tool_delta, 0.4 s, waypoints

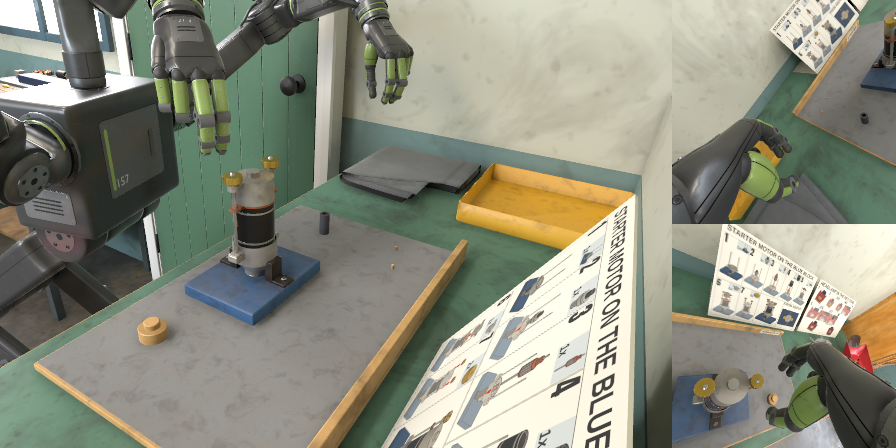R -151 173 565, 0 100 0, 40 0 -92, 53, tips 15 13 125, 24 81 125, 6 80 125, -10 41 66, -21 39 59. L 99 187 945, 0 100 0, -56 0 83, 33, tips 15 -23 125, 24 -70 125, 6 -71 125, -10 -40 66, -22 -39 59. Base. Camera 427, 2 46 89, 100 -5 0

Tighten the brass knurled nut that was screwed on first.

R424531476500499500499t499500499i501501500r500500500l499500499 L500500500500500500501t500500500i501501500m500500500r500498499l500500499
